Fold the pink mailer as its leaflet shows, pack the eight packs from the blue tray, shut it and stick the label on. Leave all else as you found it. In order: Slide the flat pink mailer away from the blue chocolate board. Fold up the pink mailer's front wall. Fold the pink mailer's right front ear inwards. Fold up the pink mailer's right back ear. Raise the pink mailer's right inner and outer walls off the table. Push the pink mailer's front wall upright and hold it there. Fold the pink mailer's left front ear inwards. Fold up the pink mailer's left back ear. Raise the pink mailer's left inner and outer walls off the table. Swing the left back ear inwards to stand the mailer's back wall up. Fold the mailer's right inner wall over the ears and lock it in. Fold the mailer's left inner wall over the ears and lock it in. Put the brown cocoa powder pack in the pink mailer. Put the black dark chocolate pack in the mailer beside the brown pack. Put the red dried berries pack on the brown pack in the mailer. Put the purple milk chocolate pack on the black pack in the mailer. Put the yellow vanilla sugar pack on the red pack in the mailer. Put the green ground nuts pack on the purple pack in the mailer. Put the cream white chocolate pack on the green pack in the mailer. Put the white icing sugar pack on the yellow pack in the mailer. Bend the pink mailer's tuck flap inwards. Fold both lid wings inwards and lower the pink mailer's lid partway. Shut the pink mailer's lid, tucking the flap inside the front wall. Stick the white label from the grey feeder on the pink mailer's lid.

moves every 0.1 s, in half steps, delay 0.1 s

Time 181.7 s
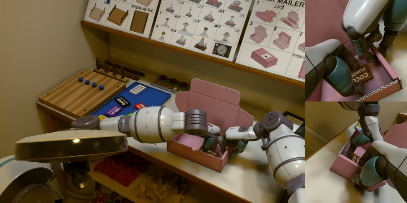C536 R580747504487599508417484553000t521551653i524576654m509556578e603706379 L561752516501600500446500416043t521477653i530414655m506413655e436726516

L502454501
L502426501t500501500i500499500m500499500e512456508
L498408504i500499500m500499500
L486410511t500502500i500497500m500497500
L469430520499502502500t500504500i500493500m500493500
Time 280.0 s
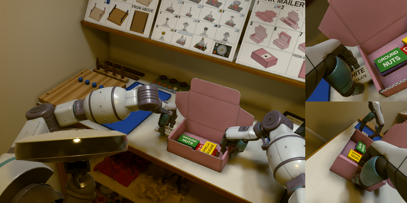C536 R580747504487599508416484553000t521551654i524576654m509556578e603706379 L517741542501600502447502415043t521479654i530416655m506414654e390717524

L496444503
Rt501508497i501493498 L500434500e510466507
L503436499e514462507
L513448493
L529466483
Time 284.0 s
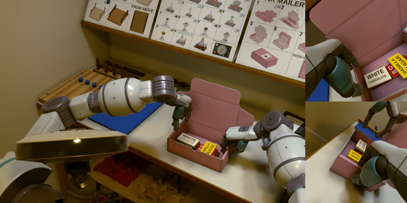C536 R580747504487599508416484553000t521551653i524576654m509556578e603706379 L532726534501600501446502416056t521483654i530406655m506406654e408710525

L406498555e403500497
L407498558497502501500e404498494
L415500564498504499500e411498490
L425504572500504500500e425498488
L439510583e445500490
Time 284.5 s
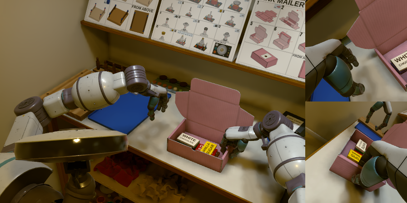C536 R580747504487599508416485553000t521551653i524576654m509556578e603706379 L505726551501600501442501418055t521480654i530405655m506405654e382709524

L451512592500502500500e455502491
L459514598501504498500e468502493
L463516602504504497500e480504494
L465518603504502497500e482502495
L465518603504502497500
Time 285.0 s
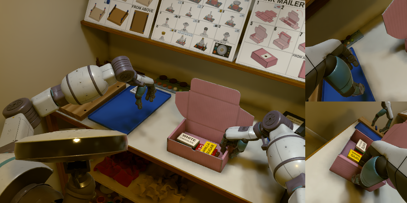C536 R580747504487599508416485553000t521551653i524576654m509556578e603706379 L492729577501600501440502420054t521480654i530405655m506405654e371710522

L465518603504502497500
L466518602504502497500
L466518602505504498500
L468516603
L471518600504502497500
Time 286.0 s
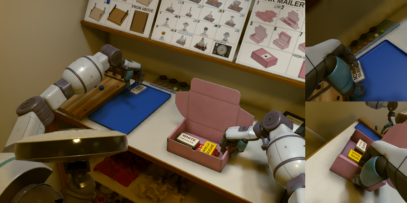C536 R580747504487599508416485553000t521551653i524576654m509556578e603706379 L479739628504600504436506423054t521480654i530405655m506405654e384709524

L514514543
L508504515
hold
hold
hold
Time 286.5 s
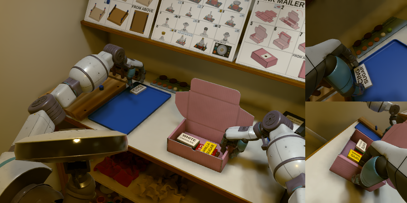C536 R580747504487599508416485553000t521551653i524576654m509556578e603706379 L481742638504600505437506423054t521480654i530405655m506405654e395708526

hold
hold
L501500498
hold
hold
hold
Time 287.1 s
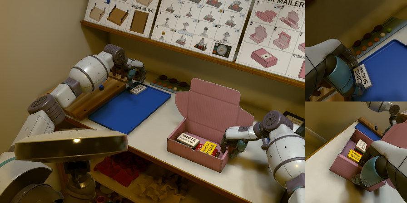C536 R580747504487599508416484553000t521551653i524576654m509556578e603706379 L481742638504600505437507423054t521480654i530405655m506405654e395708525

L502502501t500503500i500497500m500497500
L502506501t500506500i500493500m500493500
L502508501t500509500i500490500m500491500
L502506501t500511500i500489500m500490500
L502506501497500501500t500511500i500489500m500489500
L502506501t500511500i500489500m500489500
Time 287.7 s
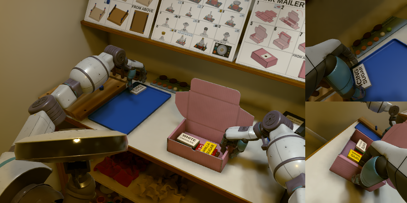C536 R580747504487599508416485553000t521551653i524576654m509556578e603706379 L481743638504600505437507423077t521490654i530393655m506393655e395709525

L503506499499502502500t500509500i500492500m500491500
L503506499
L502506501
L502506501
L502506501
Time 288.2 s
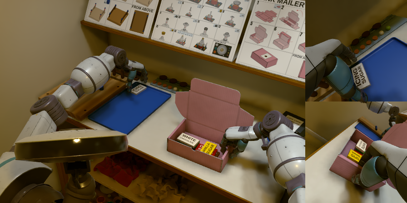C536 R580747504487599508416485553000t521551653i524576654m509556578e603706379 L482745638503600504436505423098t521501654i530383655m505383655e397709525

L502506501497500501500
L502506501
L503506499
L500512500
L499514502
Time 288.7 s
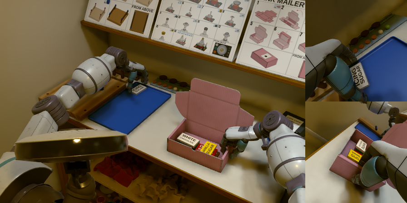C536 R580747504487599508416484553000t521551653i524576654m509556578e603706379 L482747638503600503436504423098t521501654i530383655m505383655e399709525

L499520502
L500522500
L497518496
L493508492
L489506487499500502500
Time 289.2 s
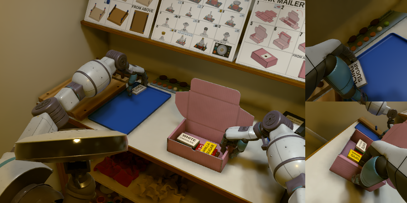C536 R580747504487599508416484553000t521551653i524576654m509556578e603706379 L482751638503600503436504423098t521501654i530383655m505383654e398711525

L486506484e471500499
L486506484i499501500
L486506484m501501500
L492506489
Li500502500
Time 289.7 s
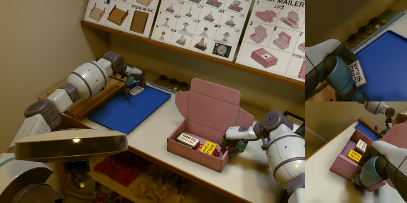C536 R580747504487599508416484553000t521551653i524576654m509556578e603706379 L479751634503600504436505423099t521501654i530382655m506382654e391712524

Lm500502501
hold
Li500502500
L500500500m500501500
L503496504
L509496509
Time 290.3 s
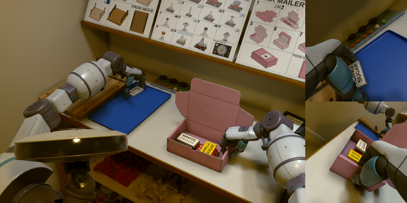C536 R580747504487599508416484553000t521551653i524576654m509556578e603706379 L479751634503600504436504423098t521501654i530383654m506383655e390713524

L511500513i500499500
L508508511497500501500m500499500
L504514506496500503500
L500512504
hold
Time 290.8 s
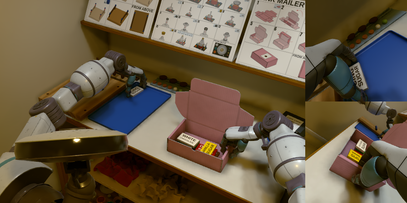C536 R580747504487599508416485553000t521551653i524576654m509556578e603706379 L480752636501600501436502423098t521501654i530383654m506383655e396711525

hold
Li500502500m500502500
Lt500497500i500505500m500505500
Li500505500
Lt500496500i500506500m500505500
Lt500496500i500506500m500505500
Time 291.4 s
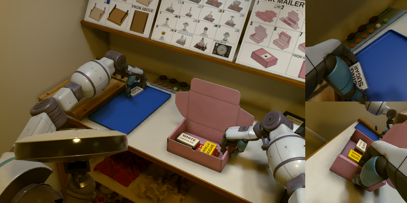C536 R580747504487599508416484553000t521551653i524576654m509556578e603706379 L480752636501600501436502423092t521500653i530388654m506387654e397711525

Lt500496500i500506500m500505500
Lt500496500i500506500m500505500
Lt500495500i500505500m500505500
Lt501500500i501500500m500505500
Li500499500m500505500
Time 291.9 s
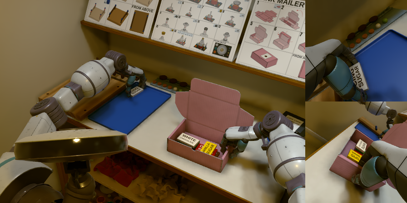C536 R580747504487599508416484553000t521551653i524576654m509556578e603706379 L480752636501600501436501423083t521498653i530395654m506393654e397711525

Lm499500500
Lt500494500i500504500m500501500
Lt500490501i500506500m500502500
Lt500487501i500508500m500503500
L500502500
L500498500m500504500
L500492500t500488500
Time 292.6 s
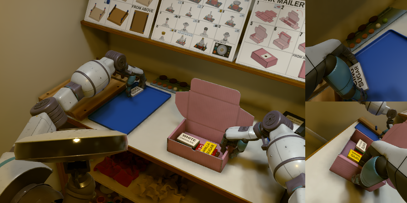C536 R580747504487599508416484553000t521551653i524576654m509556578e603706379 L480752636501600501436501423081t521496653i530396655m506394654e397711525

L502484501
L500480500
L498472495
L496464491
L494458490
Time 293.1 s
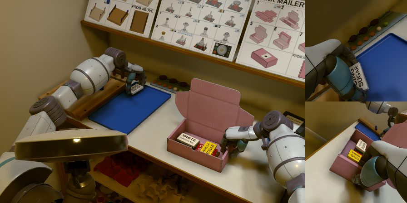C536 R580747504487599508416484553000t521551653i524576654m509556578e603706379 L480748636501600501436501423081t521496653i530396655m506394655e396710525

L493460492
L496474495
hold
hold
hold
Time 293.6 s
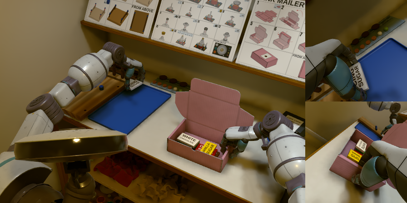C536 R580747504487599508416484553000t521551653i524576654m509556578e603706379 L479740634501600501436502423081t521496653i530396655m506394655e394707526

hold
hold
L498500499
hold
L497500501
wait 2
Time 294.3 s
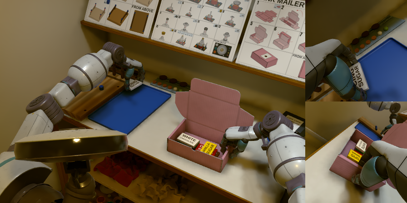C536 R580747504487599508416484553000t521551653i524576654m509556578e603706379 L479740634501600501436501423081t521496653i530396655m506394655e393707525

hold
L508490463e467502499
L515484427500498500500e439506496
L516480412
L518480413499498502500
L520480413497498501500
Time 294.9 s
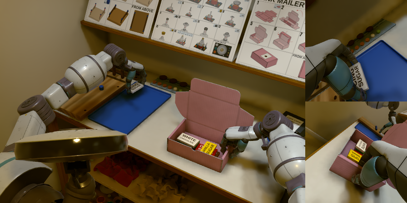C536 R580747504487599508416484553000t521551653i524576654m509556578e603706379 L481737622501600502437502423081t521496653i530396655m506394655e383708524

L520482413
L518482413497498501500
L518480413497498501500
L518480413497498501500e473490495
L518480413497498501500e479492496
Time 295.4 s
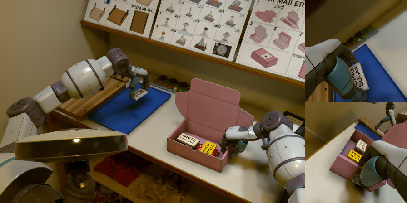C536 R580747504487599508416484553000t521551653i524576654m509556578e603706379 L486732599500600502438502421081t521496653i530396655m506394655e374710522

L517480414497496501500e486494497
L519480415
L520482413497498501500
L520482413497498501500
L520480413497498501500
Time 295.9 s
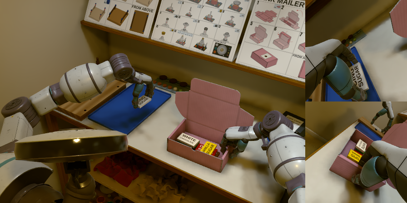C536 R580747504487599508416484553000t521551653i524576654m509556578e603706379 L491727575500600501440501420081t521496653i530396655m506394655e370708522

L523480415497498501500
L531484422
L541488429499498502500e536492509
L552492439e548492511
L563496447500498500500e562496511
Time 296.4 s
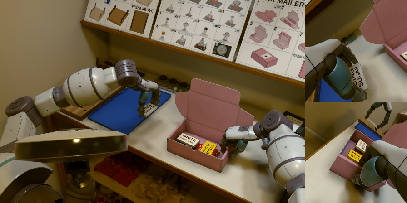C536 R580747504487599508416485553000t521551653i524576654m509556578e603706379 L499723553500600501442501418081t521496653i530396655m506394655e375708523

L571498453e569500511
L574500457500498500500e579500509
L574500457e578500506
L576500458e577500504
L576500458500498500500e578498502
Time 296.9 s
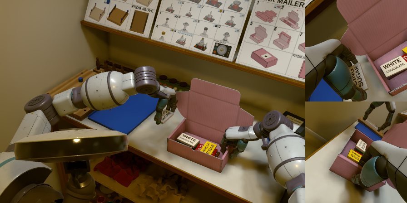C536 R580747504487599508416485553000t521551653i524576654m509556578e603706379 L517722541500600501444500417081t521496653i530396655m506394655e393707525

L576502458e577500499
L574500457501498498500e576496496
L574500457e578496493
L576500458e580496489
L576500458501498498500e579494487
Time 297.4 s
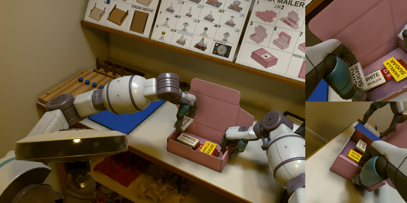C536 R580747504487599508416485553000t521551653i524576654m509556578e603706379 L538723529500600500445501416081t521496653i530396655m506394655e415707525

L574500457e578494484
L571504458e574498482
L563514465502498501500e563502483
L550526472e548508484
L529546483501500498500e521522490
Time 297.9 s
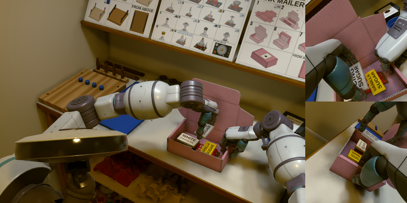C536 R580747504487599508416485553000t521551653i524576654m509556578e603706379 L556723519500600501446501416081t521496653i530396655m506394655e435706521

L510566494e498536495
L500570500e490538497
L500562500e490532497
L500546500
L500532500
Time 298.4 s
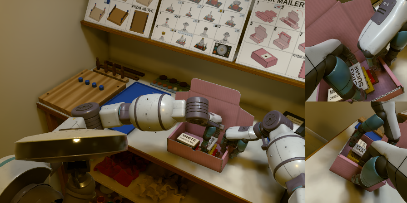C536 R580747504487599508416485553000t521551653i524576654m509556578e603706379 L561739516501600501446501416081t521496653i530396655m506394655e437713519

L500518500
hold
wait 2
R500502500t502514495i502487495m500500502 L497498501t500494501i500504500m500502500
R500504500t504523491i504479492 L499494502t500499500i500501500m500501500
R500506500t504524491i504478492m500500501 L500476500t500501500i500499500m500499500
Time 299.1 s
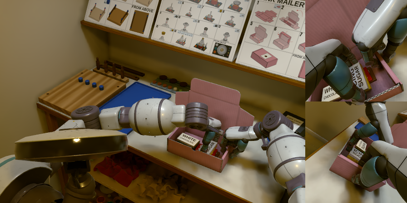C536 R580747504487599508416484553000t521551653i524576654m509556578e603706379 L561744516501600501446502416081t521496653i530396655m506394655e436716518

R500508500i504478492 L500456500
R500510500t503523491 L500430500t500501500i500499500m500498500e509462505
R500512500 L495412502i500498500e508450506
R500514500 L484402505t500503500i500496500m500497500e503444508
R500516500 L472404510t500501500i500494500m500495500e493446510
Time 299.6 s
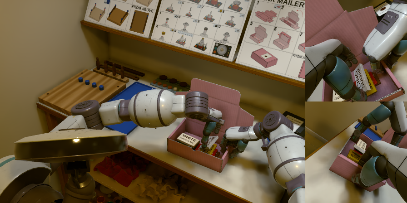C536 R580747504487599509416484553000t521552653i525575654m509556579e603706379 L560729516501600502446502416085t521498653i530394655m506392655e437708519

L466404514t500499500i500495500e484452510
L463406515499500502500t500497500e485450508
L464406513e485448508
L466406514e486448506
L469410518t500499500e479430505
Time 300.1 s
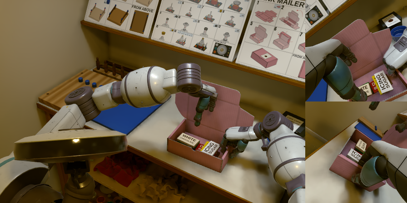C536 R580747504487599509417484553000t521552653i525575654m509556578e603707379 L551703519501600501446502416090t521498653i530388655m506388655e433695522

L473412522500498500500e473418504
L488422528504498497500e482432500
L508434538510500494500
L533450550516500490500
L548462560520500488500
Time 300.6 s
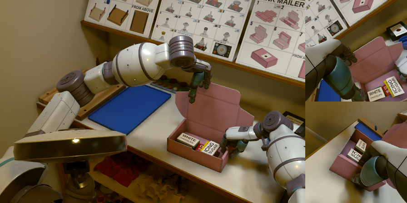C536 R580747504487599509417484553000t521552653i525575654m509556578e603707379 L546682524502600503447504415089t521497653i530388655m506388655e429678522

L558468566521500486500
L559474564523500487500e520486492
L540486541516500490500e509490496
L517496515
hold
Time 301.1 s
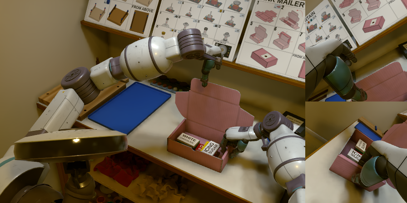C536 R580747504487599509416484553000t521552653i525575654m509556578e603706379 L559671541512597521448524418089t521497653i530387655m506387655e434674520

hold
hold
hold
L503502504
L503504504
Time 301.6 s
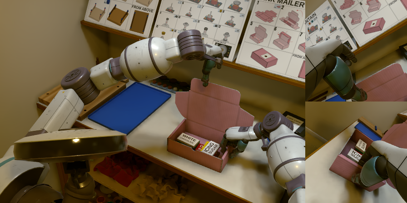C536 R580747504487599509417484553000t521552653i525575654m509556578e603706379 L560672541514597522449526418089t521497653i530387655m506387655e434674520

hold
hold
hold
L504508502t500496500i500503500m500503500
L504514502t500494500i500505500m500505500
L501518503i500505500m500505500
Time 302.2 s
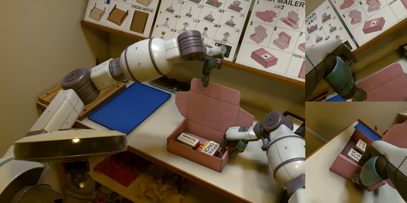C536 R580747504487599509417484553000t521552653i525575654m509556578e603706379 L560673541514597522449526418086t521495653i530389655m506389655e434675520

L501518503t500495500i500505500m500505500
L501518503t500495500i500505500m500505500
Rt504523491 L501518503t500495500i500505500m500505500
L501516503t500495500i500505500m500505500
L501516503t500495500i500505500m500505500
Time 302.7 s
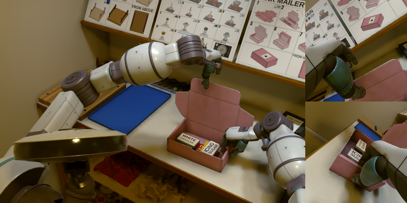C536 R580747504487599509417484553000t521552653i525575654m509556578e603706379 L560676541514597522449526418071t521488653i530397655m506396655e433678521

L501516503t500496500i500505500m500505500
L503518504t500496500i500505500m500506500
L503518504t500496500i500505500m500506500
L502518501t500496500i500505500m500506500
L502516501t500496500i500505500m500506500
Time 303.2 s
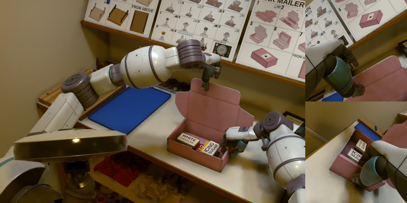C536 R580747504487599509416484553000t522552653i525575654m509556578e603706379 L560680541514597522449526418056t521481653i530404655m506405655e433680522

L502516501t500496500i500505500m500506500
L501516503t500496500i500505500m500506500
L501516503t500496500i500505500m500506500
L501518503t500496500i500505500m500506500
L504516502t500496500i500505500m500506500
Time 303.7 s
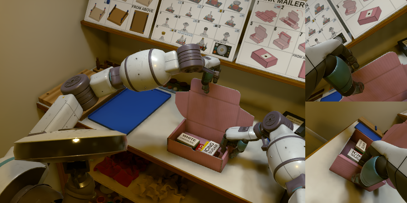C536 R580747504487599509416484553000t522552653i525575654m509556578e603706379 L560684541514597522449526418042t521476653i530412655m506415655e432683522

L504512502t500496500i500505500m500506500
Lt500495500i500505500m500506500
Lt500495500i500505500m500506500
Lt500495500i500505500m500506500
Lt500495500i500505500m500506500
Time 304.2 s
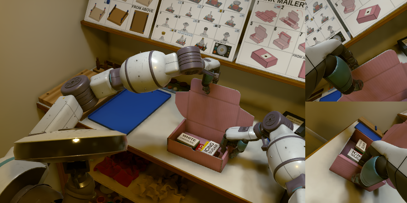C536 R580747504487599509416484553000t522552653i525575654m509556578e603706379 L560686541514597522449526418025t522468653i530421655m506425655e432684522

Lt500495500i500505500m500506500
Lt500495500i500506500m500506499
Lt500495500i500506500m500506499
Lt500495500i500506500
Lt500495500i500506500
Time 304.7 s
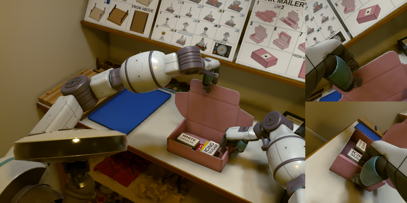C536 R580747504487599509416484553000t522552653i525575654m509556578e603706379 L560686541514597522449526418009t522461653i530430655m506434654e432684522

Lt500495500i500505500
Lt500495500
Lt500498499i500503499
L497502496506500496500t500493498i500505498m500503499e489500503
L490504484517500489500t501488496i500508497m500505498e466508509
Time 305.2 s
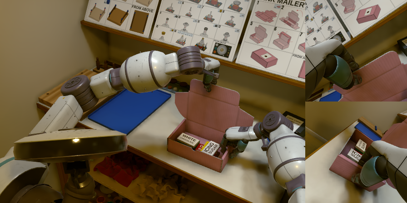C536 R580747504487599509416484553000t522552653i525575654m509556578e603706379 L560686541514597522449526418001t522456654i530435655m506435655e432684522

L482506473527500482500t501486496i500508497e461520511
L481508472531500480500t501486496i499509497m500506498e459524510
L484510474531500480500e464524509
L488512480531500480500i499510496m501506497e470526507
L489514483532500481500e473526504
